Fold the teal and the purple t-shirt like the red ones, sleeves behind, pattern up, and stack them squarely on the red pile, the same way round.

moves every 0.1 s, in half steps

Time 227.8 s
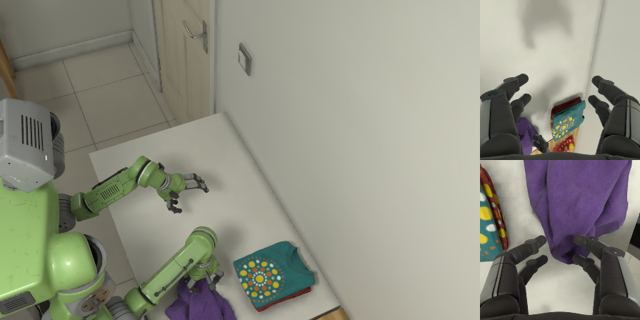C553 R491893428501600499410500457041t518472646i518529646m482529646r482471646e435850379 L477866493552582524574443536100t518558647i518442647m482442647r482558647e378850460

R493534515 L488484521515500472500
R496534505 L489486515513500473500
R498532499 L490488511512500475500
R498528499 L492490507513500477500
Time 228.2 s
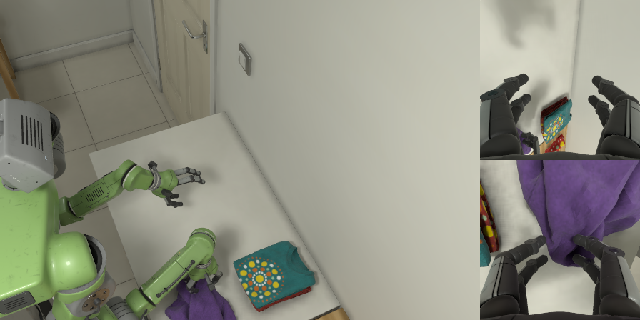C553 R490900430500600500410500457041t518472646i518529646m482529646r482471646e435852379 L476863497566568532561426530100t518558647i518442647m482442647r482558647e367851456

R499524497 L494494504510500483500
R500518500 L497496501507500485500
R500512500 L497498501504500491500
R498506499 L498498499503500495500
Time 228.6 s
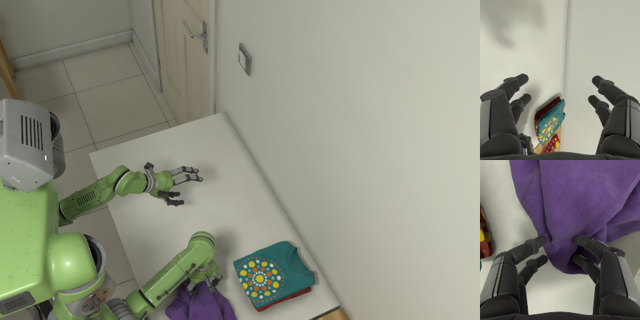C553 R490904430500600500410500457041t518472646i518529646m482529646r482471646e434854379 L475862497573559535553419525100t518558647i518442647m482442647r482558647e360851454

R499504497
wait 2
Ri500501500
Ri500501501
hold
Rt500502500i500498500m500497500r500503500
Rt500504500i500495500m500495500r500504500
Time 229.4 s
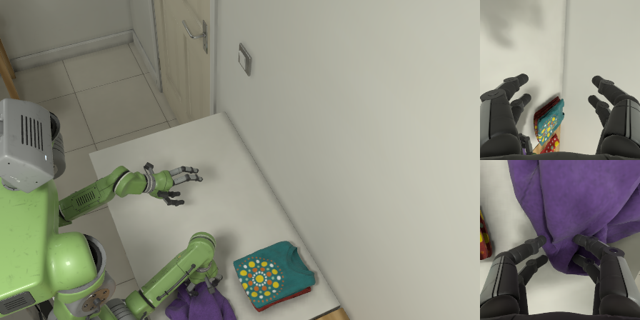C553 R490905430500600500410500457041t518472646i518529647m482529646r482471646e434854379 L475862497574558535552418525100t518558647i518442647m482442647r482558647e359851454

Ri500495500
Rt500504500i500495500m500495500r500504500
Rt500504500i500495500m500495500r500504500
Rt500504500i500495500r500504500
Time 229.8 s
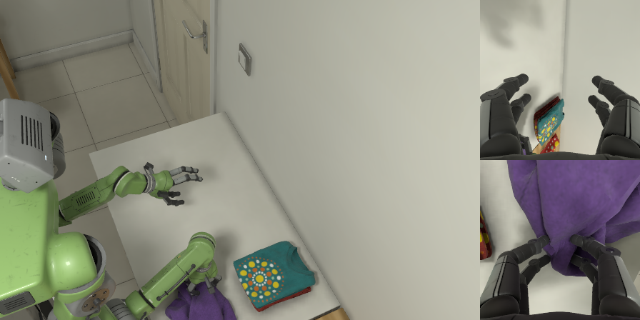C553 R490905430500600500410500457030t518477646i518523647m482523646r482476646e434854379 L475861497574558535552418525100t518558647i518442647m482442647r482558647e360851454

Rt500504500i500495500m500495500r500504500
Rt500504500i500495500m500496500r500504500
Rt500504500i500495500m500496500r500504500
Rt500504500i500495500m500495500r500504500
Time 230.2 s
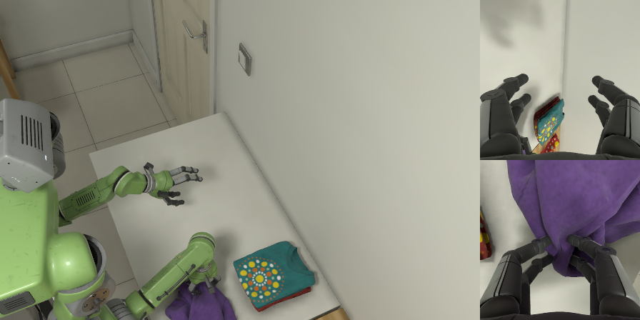C553 R490905430500600500410500457020t518482646i518518647m482518646r482481646e434854379 L475862497574558535552418525100t518558647i518442647m482442647r482558647e360851454

Rt500504501i500495500r500504501
Rt500504501i500494500m500495500r500504501
Rt500504500i500494500m500495500r500504500
Rt500506500i500494500m500495500r500506500
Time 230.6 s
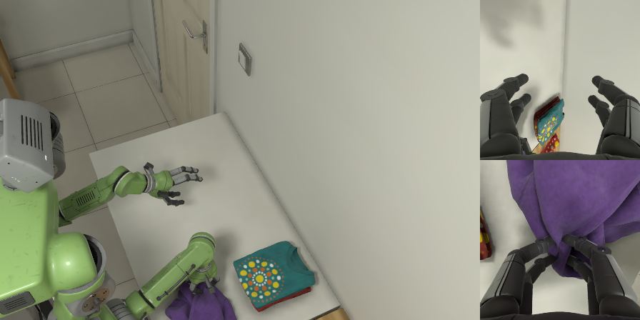C553 R490905430500600500410500457009t518487647i518512647m482512647r482485647e434854379 L475862497574558535552418525100t518558647i518442647m482442647r482558647e360851454

Rt500506500i500494500m500495500r500506500
Rt500505500i500494500m500495500r500506500
Rt500506499i500493499m500495500r500506499
Rt500507499i500492499m500494500r500507499
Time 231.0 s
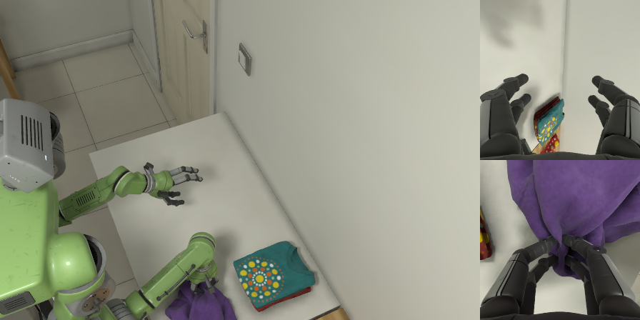C553 R490905430500600500410500457001t518492648i518509649m482508648r482490648e434854379 L475862497574558535552418525100t518558647i518442647m482442647r482558647e360851454

Rt500503499i500496498m500493499r500507499
Rm500492499r500508499
Rt500506498i500492497m500494498r500506498
Rt500518492i500475488m500478488r500522488
Rt500527484i500462475m500464474r500537475
Rt500533478i500454466m500457466r500544467
hold
hold
hold
hold
R498500499
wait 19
R498498499
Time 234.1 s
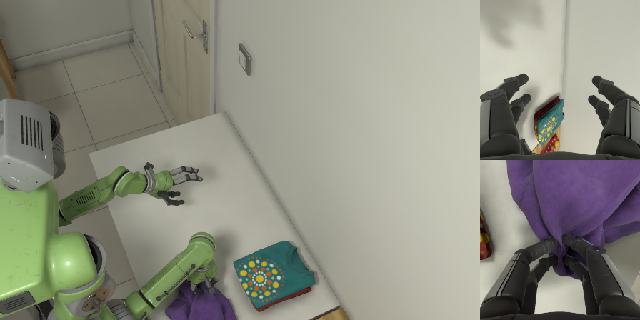C553 R490905430500600500410500457000t518493648i518509648m482507648r482491648e434854379 L475862497574558535552418525100t518558647i518442647m482442647r482558647e360851454

R498494499
R498488499501500498500
R498482499
R497474501502500496500
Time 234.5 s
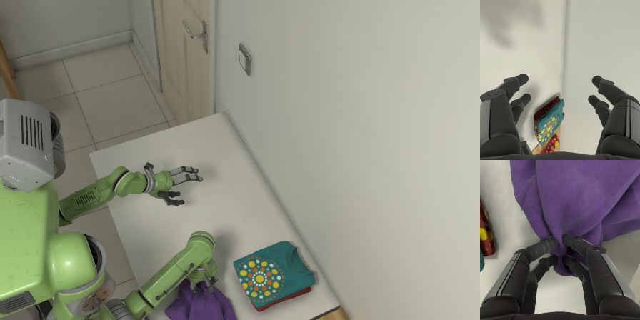C553 R490902430501600500410501457000t518493648i518509648m482507648r482491648e434853379 L475862497574558535552418525100t518558647i518442647m482442647r482558647e360851454

R497468503502500496500
R497462501503500495500
R497456503503500493500
R497450503504500491500
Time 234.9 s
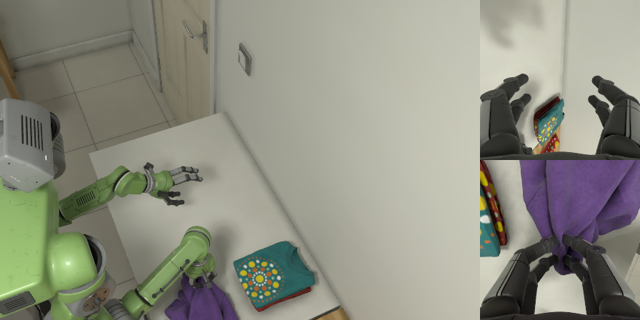C553 R490894431506600503410506457000t518493648i518509648m482507648r482491648e433852378 L475862497574558535552418525100t518558647i518442647m482442647r482558647e360851454

R496444505504500491500
R495442506505500489500
R495442506507500485500
R495442506508498484500
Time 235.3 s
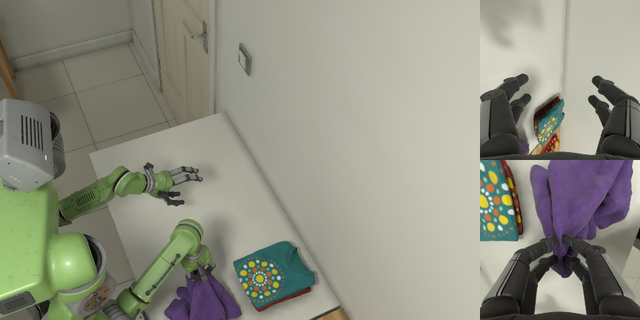C553 R489882432515599507411517457000t518493648i518509648m482507648r482491648e431850377 L475862497574558535552418525100t518558647i518442647m482442647r482558647e360851454

R494442508508500482500
R493444510509500480500
R496444514513500477500
R498446514514500475500
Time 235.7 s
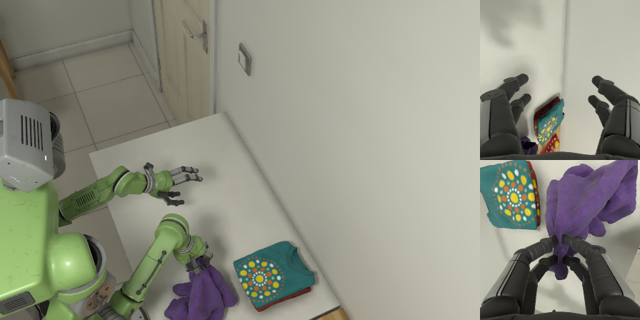C553 R489870435530594515415534459000t518493648i518508648m482507648r482491648e429849374 L475861497574558535552418525100t518558647i518442647m482442647r482558647e360851454

R496448514512500475500
R497446516512500475500
R499446517512500475500
R499446517512500475500
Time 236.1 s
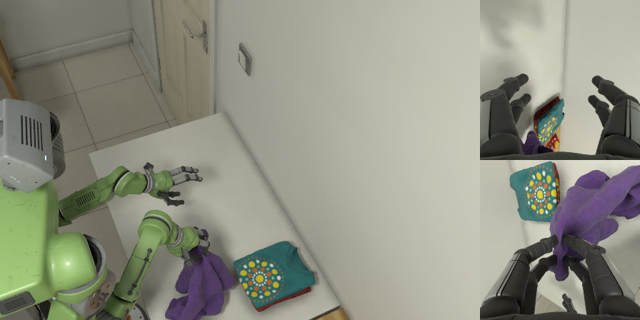C553 R489858439547585522423552463000t518493648i518508648m482507647r482491648e427850372 L475861497574558535552418525100t518558647i518442647m482442647r482558647e360851454

R499446517512500475500
R500446515513500477500
R500446515511500481500m500458468
R501444516509500480500
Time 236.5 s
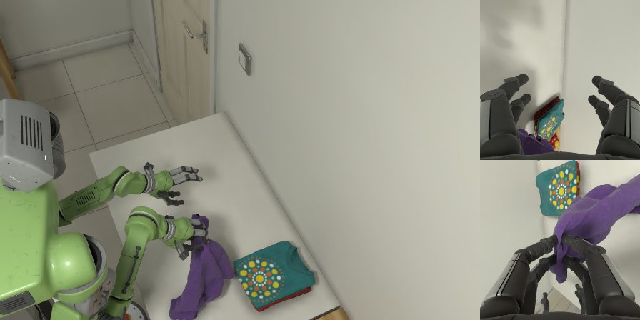C553 R490846443560575529432566468000t518493648i518508648m482506647r482490648e427850372 L475861497574558535552418525100t518558647i518442647m482442647r482558647e360851454

R501442516509500480500
R501440516508500482500
R503442517508498484500
R505442518508498484500
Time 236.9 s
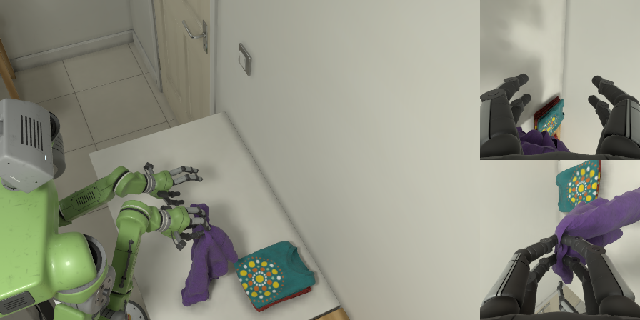C553 R491834446569565533442576472000t518493648i518508648m482506647r482490648e429849376 L475861497574558535552418525100t518558647i518442647m482442647r482558647e360851454

R505440518508500482500
R503442517508500484500
R503446517507500485500
R504450515506500487500
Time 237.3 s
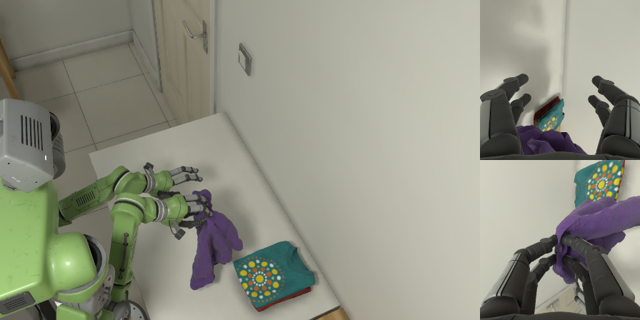C553 R492822450575555536451584476000t518493648i518508648m482506647r482490648e430848381 L475861497574558535552418525100t518558647i518442647m482442647r482558647e360851454

R505456513507500490500
R504462511506500492500
R503468508504500491500
R504474506503500493500
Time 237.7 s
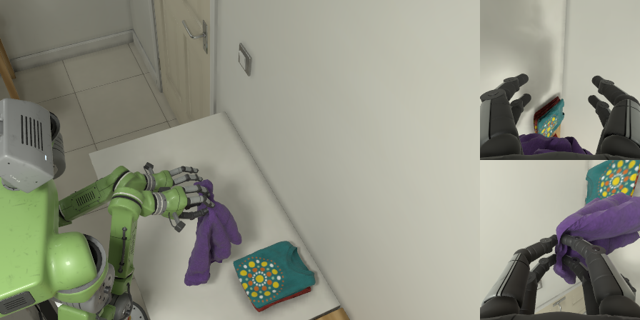C553 R493814453579549538456587479000t518493648i518508648m482506647r482490648e431846386 L475862497574558535552418525100t518558647i518442647m482442647r482558647e360851454

R502480505503500495500
R501486503
R499490502
R500494500501500498500
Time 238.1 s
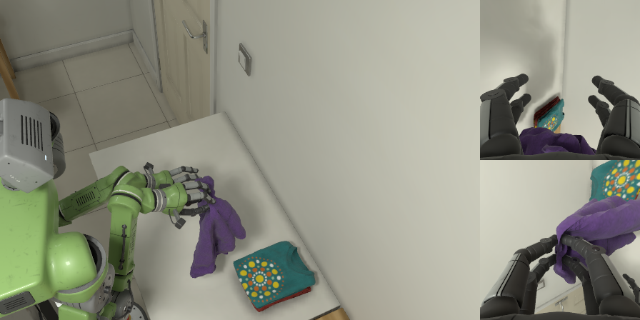C553 R494811454579547538457588479000t518493648i518508648m482506647r482490648e432845388 L475861497574558535552418525100t518558647i518442647m482442647r482558647e360851454

hold
hold
hold
hold
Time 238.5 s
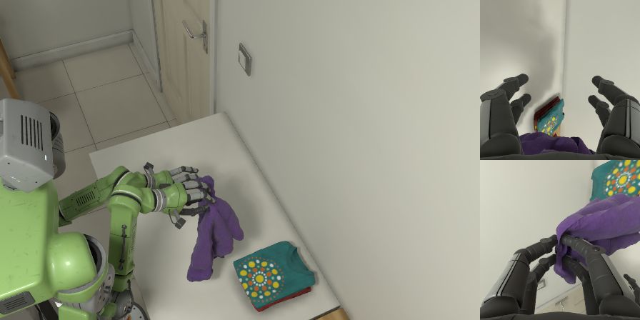C553 R494811454580547538458588480000t518493648i518508648m482506647r482490648e432845388 L475861497574558535552418525100t518558647i518442647m482442647r482558647e360851454

R499500497
hold
hold
hold
